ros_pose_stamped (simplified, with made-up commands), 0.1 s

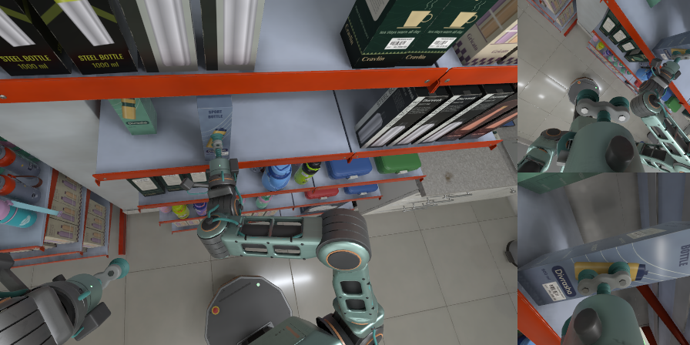R 663 -119 134, 94 -35 1, -1 0 100, 0. L 443 177 284, 24 -17 -96, 12 -97 20, 40. Camera 364 7 760, 25 -27 -93, -47 -87 13
right_pose: {position: {x: 0.6630, y: -0.1192, z: 0.1337}, orientation: {x: 0.577, y: 0.402, z: 0.407, w: 0.583}}
right_gripper: {position: 0.0000}
left_pose: {position: {x: 0.4432, y: 0.1767, z: 0.2836}, orientation: {x: 0.987, y: 0.071, z: 0.113, w: 0.095}}
left_gripper: {position: 0.0400}

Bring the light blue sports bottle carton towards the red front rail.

right_pose: {position: {x: 0.6635, y: -0.1161, z: 0.1321}, orientation: {x: 0.577, y: 0.402, z: 0.407, w: 0.583}}
left_pose: {position: {x: 0.4446, y: 0.1798, z: 0.2827}, orientation: {x: 0.986, y: 0.071, z: 0.112, w: 0.100}}
